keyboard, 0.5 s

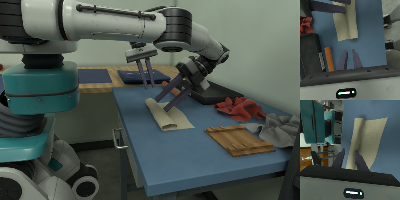R 52 223 652, -72 67 -19, 65 74 17, 40. L 4 206 832, 29 94 -16, -94 24 -25, 20. Base. Camera 1087, 1 31 95, 100 -3 0

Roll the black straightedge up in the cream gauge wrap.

R> d4 r9 w1 i2 l8 z6
